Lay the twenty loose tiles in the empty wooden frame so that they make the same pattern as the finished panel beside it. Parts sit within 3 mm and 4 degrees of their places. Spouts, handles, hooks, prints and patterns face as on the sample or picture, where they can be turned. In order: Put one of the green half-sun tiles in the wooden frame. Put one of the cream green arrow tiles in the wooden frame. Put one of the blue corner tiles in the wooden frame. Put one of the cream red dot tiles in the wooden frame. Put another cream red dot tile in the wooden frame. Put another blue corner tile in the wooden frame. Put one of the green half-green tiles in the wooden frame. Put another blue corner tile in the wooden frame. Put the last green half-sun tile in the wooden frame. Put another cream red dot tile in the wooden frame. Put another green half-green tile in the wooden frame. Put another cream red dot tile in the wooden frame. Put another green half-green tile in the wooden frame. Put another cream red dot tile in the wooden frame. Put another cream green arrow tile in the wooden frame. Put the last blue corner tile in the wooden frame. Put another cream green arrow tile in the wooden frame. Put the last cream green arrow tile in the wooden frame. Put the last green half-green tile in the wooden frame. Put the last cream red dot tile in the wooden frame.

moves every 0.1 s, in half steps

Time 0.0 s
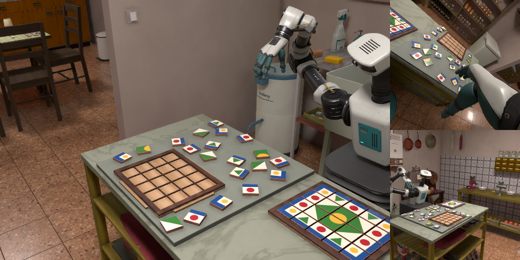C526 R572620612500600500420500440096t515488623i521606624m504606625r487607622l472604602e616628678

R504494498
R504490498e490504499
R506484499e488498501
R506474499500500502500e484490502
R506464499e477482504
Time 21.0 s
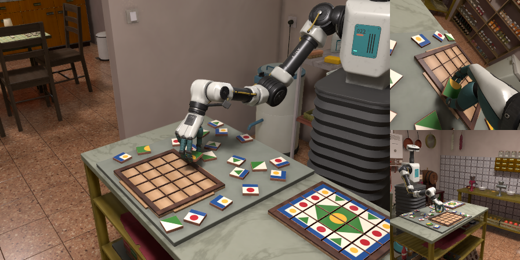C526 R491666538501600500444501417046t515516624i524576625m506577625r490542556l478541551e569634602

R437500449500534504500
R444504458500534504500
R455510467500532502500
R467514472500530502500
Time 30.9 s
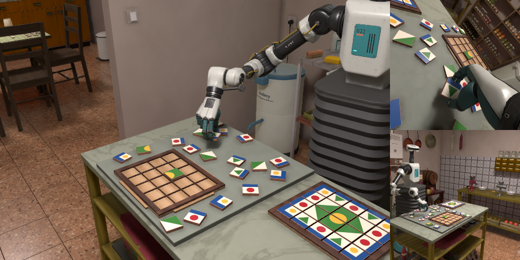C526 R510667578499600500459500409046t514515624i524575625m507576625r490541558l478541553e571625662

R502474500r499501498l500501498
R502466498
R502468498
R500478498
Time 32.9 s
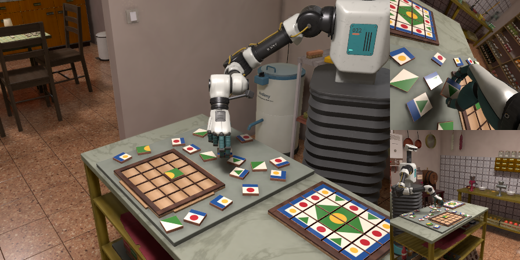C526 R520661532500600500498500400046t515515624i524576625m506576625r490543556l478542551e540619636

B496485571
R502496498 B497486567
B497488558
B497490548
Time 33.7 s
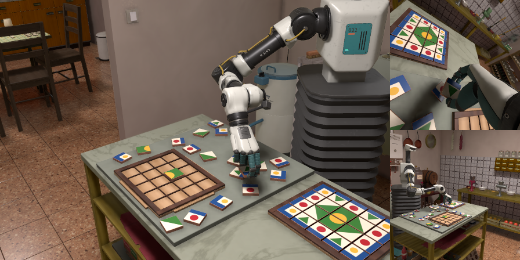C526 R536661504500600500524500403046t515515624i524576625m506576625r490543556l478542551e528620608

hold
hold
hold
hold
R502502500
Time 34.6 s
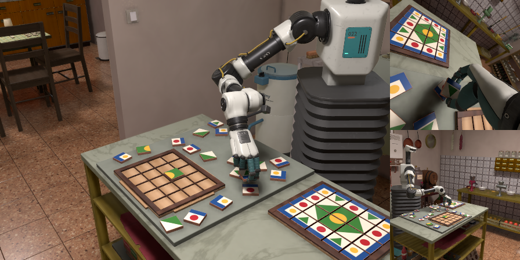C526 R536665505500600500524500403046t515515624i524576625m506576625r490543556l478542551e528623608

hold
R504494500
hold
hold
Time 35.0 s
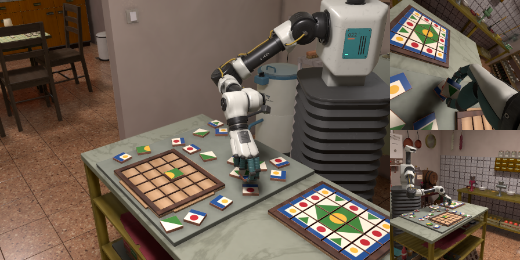C526 R536665505500600500524500403046t515515624i524576625m506576625r490543556l478542551e527622608

R486498498500510500500
R466498498500520500500
R442498498500530498500
R426498498500536500500
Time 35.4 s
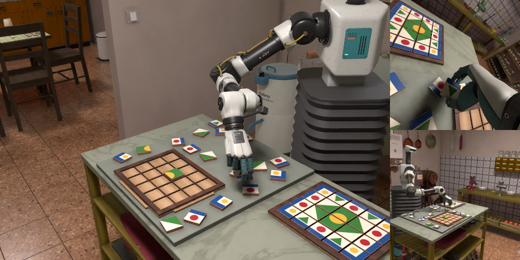C526 R529665504500600500512500401046t515515624i524576625m506576625r490543556l478542551e525619609

R412500498500538500500
R402500497500538500500
R398498495500538502500
R400498495500538502500
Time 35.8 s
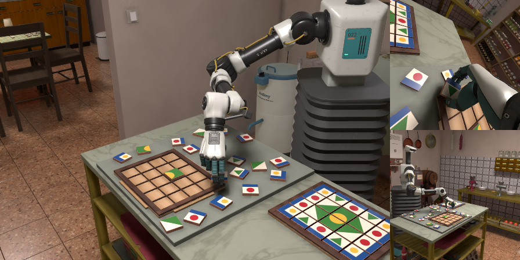C526 R510665504500600500486500401046t515515624i524576625m506576625r490543556l478542551e523615608

R400500497500540502500
R398498497500540500500
R400498497500538500500t500512499m500495499r500501500
R400498497500538502500
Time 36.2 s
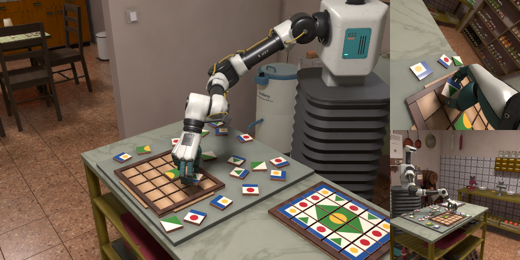C526 R489665503501600500460500408046t515515624i524576625m506576625r490543556l478542551e524618602

R406500498500538502500
R414500497502538502500
R426502498502538502500
R438508497500538502500
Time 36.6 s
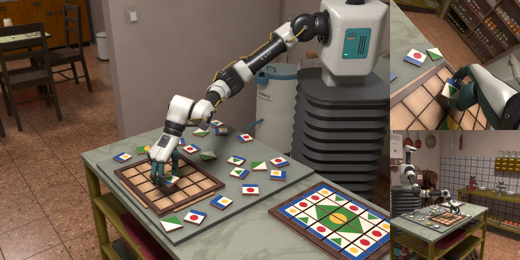C526 R473666503501600500440501420046t514515625i524575625m506576625r490543556l478542551e528621591

R452514499500536502500
R462516500500532502500
R472516499500524502500
R482514500500518502500
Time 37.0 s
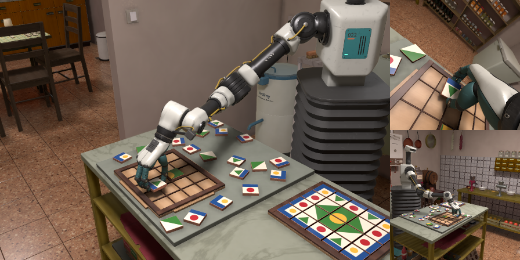C526 R462670502501600500422500438046t514515625i524575625m506576625r490543556l478542551e533623580

R490508501500512502500
R496504502
R500500502500502500500
R502498502t502513499
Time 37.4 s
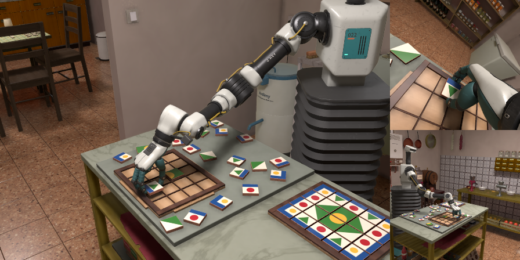C526 R460672502500600500418500442046t514515625i524575625m506576625r490543556l478542551e534623577

hold
hold
hold
hold
R504494504
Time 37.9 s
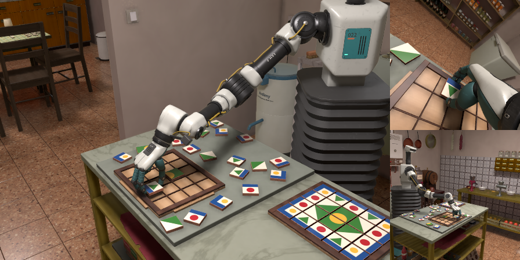C526 R460672502500600500418500442046t515515625i524576625m506576625r490543556l478542551e534623577

R504492504
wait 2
R504496502
hold
R504496500
R509496493
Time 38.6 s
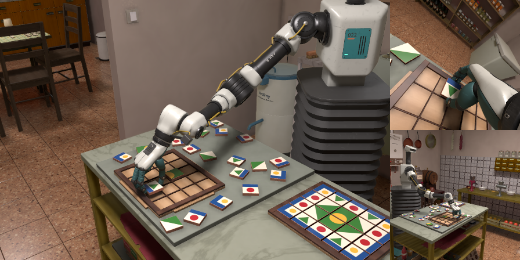C526 R460672502500600500418500442046t515515625i524576625m506576625r490543556l478542551e534623577

R511496487
R512496485
R509496491
R506500497
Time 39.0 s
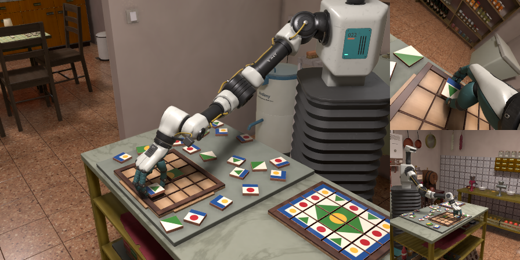C526 R461672499500600500418500442046t515515625i524576625m506576625r490543556l478542551e536623574

R504504500
R502504502
R502502502
hold
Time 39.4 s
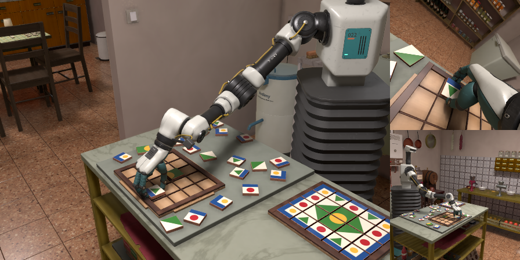C526 R461674499500600500418500442046t515515625i524576625m506576625r490543556l478542551e536623573

hold
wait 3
Rt500506499i499497500m500498499
R504496502t501500500i500499500m500499500
Rt500498500i500502500m500502500
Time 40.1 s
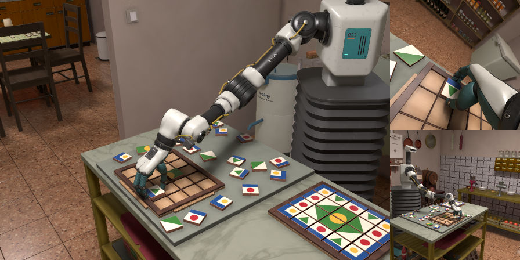C526 R461674499500600500418500442047t515514625i524576625m506577625r490543556l478542551e536623573

Rt500496500i500504500m500504500
Rt500494500i500508500m500508500r500499502l500499501
Rt500496500i500507500r500500504l501497503
Rt500499500i500504500r500499504l501498505
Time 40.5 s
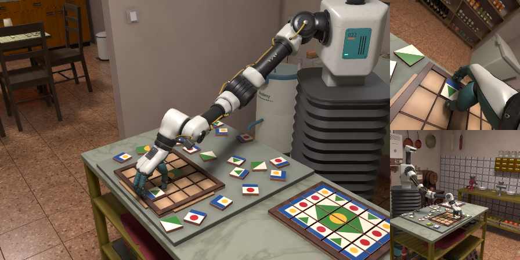C526 R461674499500600500418500442060t515508625i524583625m506583625r490543558l478540552e536623573

Rr500497504
R504488504r500497504l500500502
R504472504r500499505l500500502
R508458505500498502500
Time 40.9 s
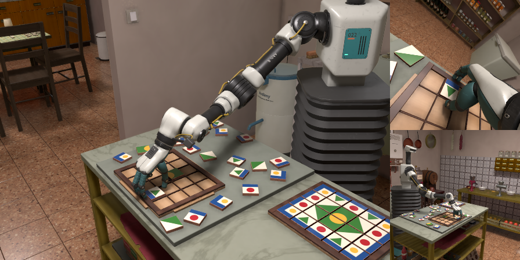C526 R461672499500600500418500442060t515509625i524584625m506585625r490540564l478539556e536623574

R517454506500494500500r500500502l500500502
R537464510500488500500r500500501
R555478514500484500500l501500502
R576492520500482500500
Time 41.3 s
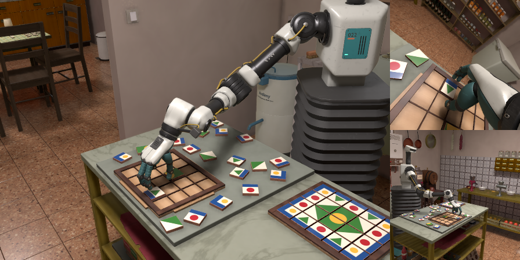C526 R467666500500600500422500437060t515509625i524584625m506585625r490540566l478539559e532624583

R592496524500480500500
R606496526500480498500
R614496526500482498500
R618496529500482498500
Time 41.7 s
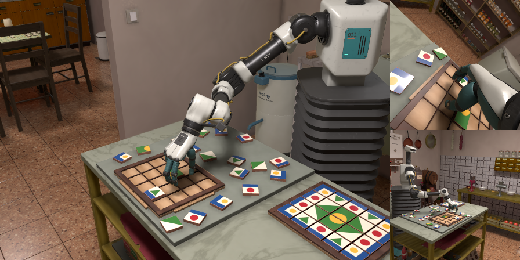C526 R487666505499600500431499427060t515509625i524584625m506585625r490540566l479539559e528623601

R618498529500480498500
R618498527500480498500
R618498527500482498500
R618498527500482498500
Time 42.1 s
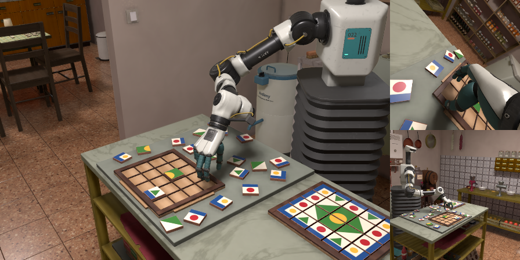C526 R507666510499600500440500420060t515509625i524584625m506585625r490540566l479539559e526620612

R618498527500480498500
R618498525500480500500
R618498525500480500500
R614498524500482498500
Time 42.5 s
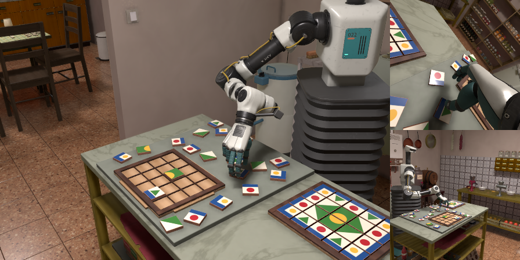C526 R534666516499600500453499412060t515509625i524584625m506585625r490540566l479539559e534630618

R606498524502482498500
R594502520502480500500
R583510517500480500500
R569516514500482500500
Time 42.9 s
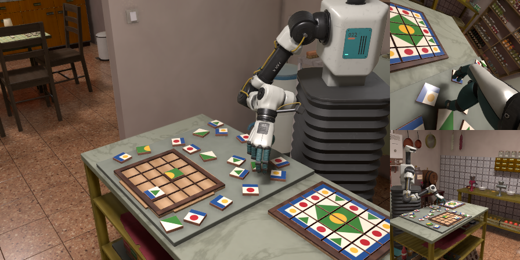C526 R551666520500600500463500407060t515509625i524584625m506585625r490540566l479539559e556648618

R557520510500484500500
R543520509500486500500
R531518507500490500500
R522514504500492500500
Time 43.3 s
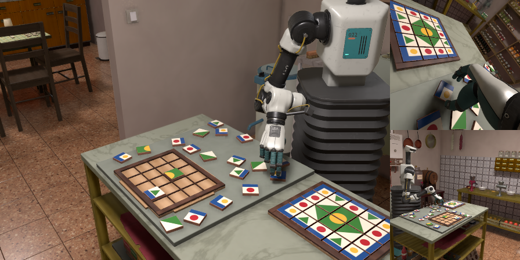C526 R561671523500600500473500404060t515509625i524584625m506585625r490540566l479539559e571654620

R516510502
hold
R506500499
hold
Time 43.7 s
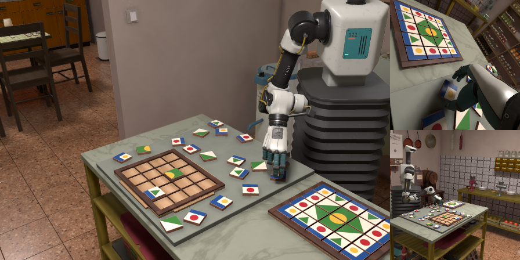C526 R564673523500600500476499403060t515509625i524584625m506585625r490540566l479539559e575655620

hold
R502498500
hold
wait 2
R502498498
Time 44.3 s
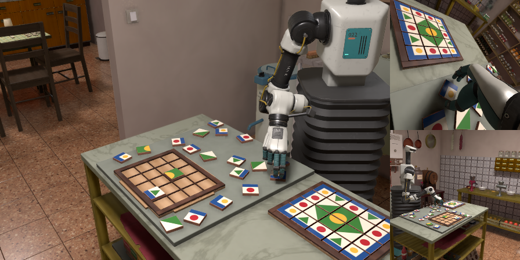C526 R564673523500600500476500403060t515509625i524584625m506585625r490540566l479539559e575655620

R502500496
hold
R502500496
hold
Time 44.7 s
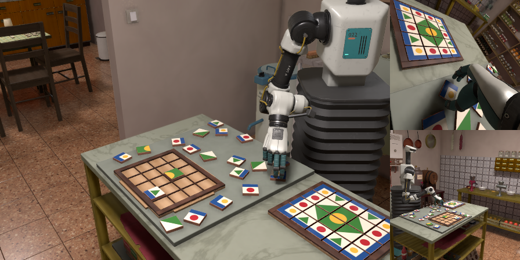C526 R564673523500600500476500403060t515509625i524584625m506585625r490540566l479539559e575655620

hold
R502504500502498500500
R502512500
R502518500
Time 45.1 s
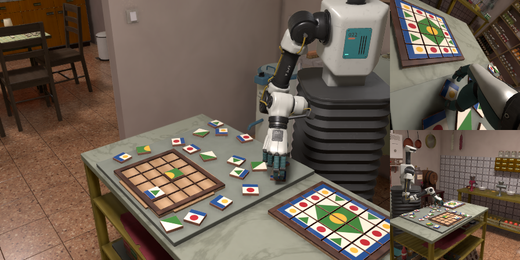C526 R564674523500600500477500403060t515509625i524584625m506585625r490540566l479539559e575655620

R502518500
R502514500
R502510500
hold
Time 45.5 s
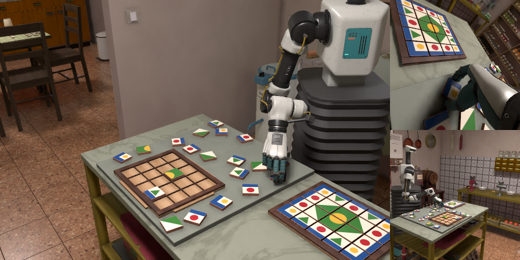C526 R564678523500600500477500403060t515509625i524584625m506585625r490540566l479539559e576655621

hold
hold
Rt500510500i500495500m500490500
hold
Rt500504500i500495500m500495500
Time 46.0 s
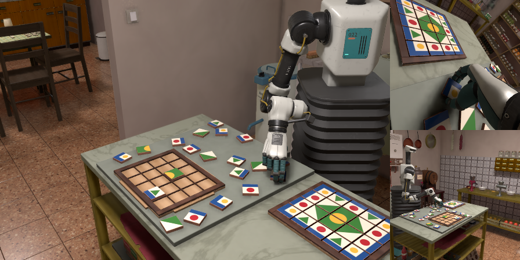C526 R564678523500600500477500403049t515515625i524580625m506578625r490540566l479539559e576655622

R502500498t500498499i500495500
Rt500500499i500499500m500499500
Rt500506499i499498499m500497499r500500499l500500499
Rt500511499i499496499m500495499r500500497l500500497
Rt500511499i499495500m500494499
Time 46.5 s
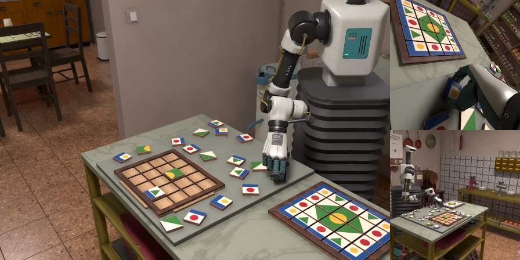C526 R564678523500600500477500403047t515515624i523578625m506577625r490540565l479539558e577655621

R502490500t501511499i500494500m500492499r500500497l501500497
R502476500r500500497
R496462496500496500500r500500497l501501498
R489456491500488500500r500500497l500501498
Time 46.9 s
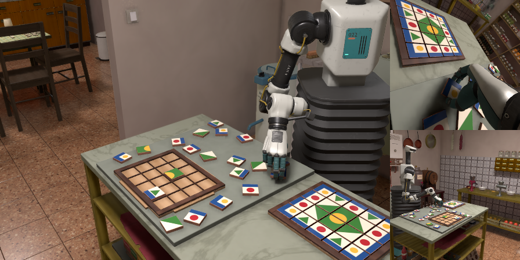C526 R563674523500600500478500403046t515515624i524577625m507576625r490540561l479540555e574655621

R475458485500480500500
R462464478500474498500t500512498r500501497l500500498
R449474470500472498500
R440480463500470500500
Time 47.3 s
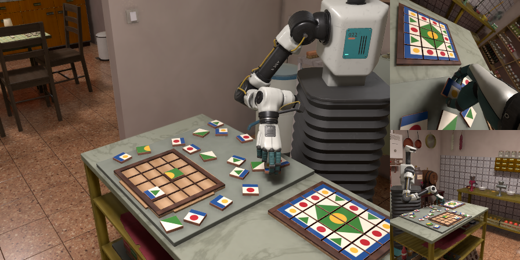C526 R556668519500600501494501400046t515515624i524577625m507576625r490541558l479540552e546641619

R432486458500470500500r500501499l500501499
R424490458500470500500
R416494461498470500500
R409496466498470500500r499501499l500501499
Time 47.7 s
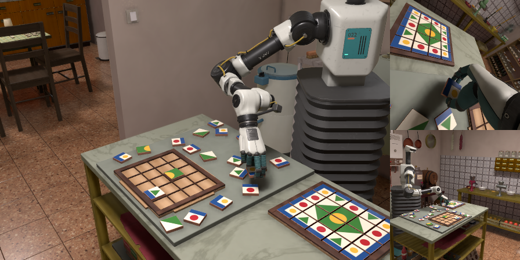C526 R541666511500600501515501401046t515515624i524577625m507576625r490541557l478541552e525619614

R404498477498468500500
R403496489500468500500
R405498500500470500500
R417502507500470500500
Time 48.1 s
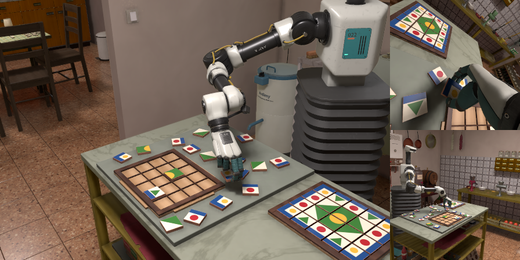C526 R521666508500600501536501407046t515515624i524577625m507576625r490542556l478542551e519607609

R428508512500470500500
R440512512498472500500
R455516511498476500500
R467516508500482500500
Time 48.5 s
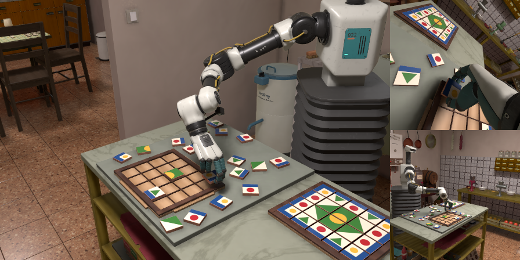C526 R508669510500600500551500414046t515515624i524577625m507576625r490542556l478542551e520610604

R479514508502486500500
R489508505
R496504504500496502500
R498500502
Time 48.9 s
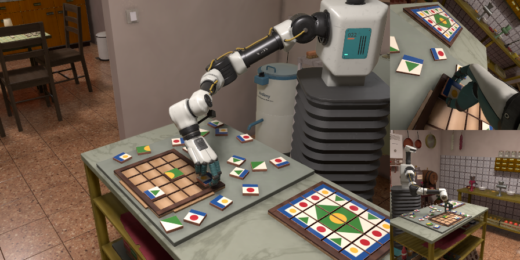C526 R504672511500600500558500419046t515515624i524577625m507576625r490542556l478542551e522613601

hold
hold
R502496502
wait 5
R504494504
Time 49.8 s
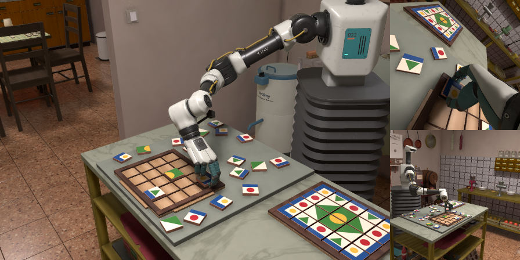C526 R503672511500600500558500419046t515515624i524577625m507576625r490542556l478542551e522613600

hold
hold
hold
R502500500500498500500
R502504502500496500500
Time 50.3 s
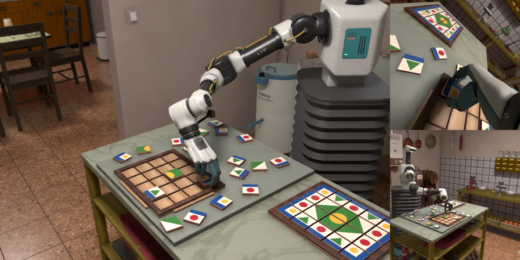C526 R503672512500600500559500419046t515515624i524577625m507576625r490542556l478542551e522613601

R504506502
R504506502
hold
R502498500
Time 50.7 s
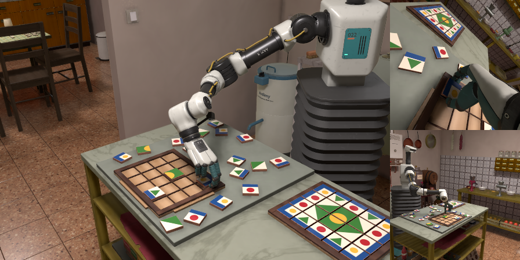C526 R504674512500600500560500420046t515515624i524577625m507576625r490542556l478542551e522614600

hold
R502498500
hold
hold
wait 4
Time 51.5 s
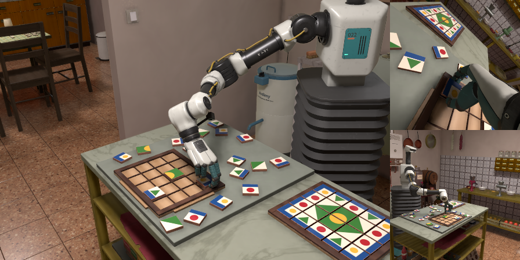C526 R504674512500600500560500420046t515515624i524577625m507576625r490542556l478542551e523614600

hold
R502498502t500506500i500498500m500496499
Rt500501500i500499500m500499500
Rt500498500i500502500m500502500
Rt500496500i500505500m500505500
